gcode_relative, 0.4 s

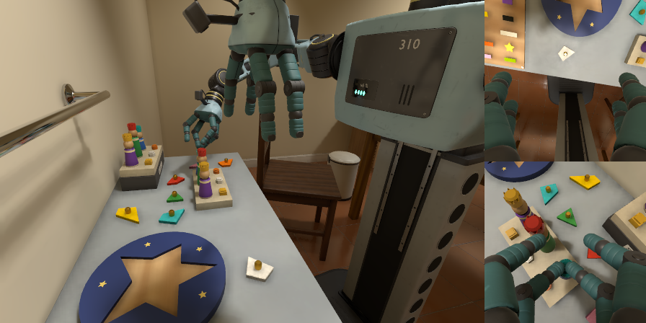R 430 -337 136, 49 46 -74, 69 -73 0, 39, tips 19 -28 131, 19 28 131, -19 8 131, -19 -8 131. L 432 58 296, 0 0 -100, 0 -100 0, 112, tips 19 66 131, 19 -66 131, -19 -66 131, -19 66 131. Base. Camera 580 350 368, -37 -84 -39, -92 39 2

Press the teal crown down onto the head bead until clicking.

T1 G91 G1 X-0.6 Y0.8 Z-8.2
T1 M100 (middle) 0.0 1.4 0.6
T2 G91 G1 X-0.4 Y0.3 Z0.2
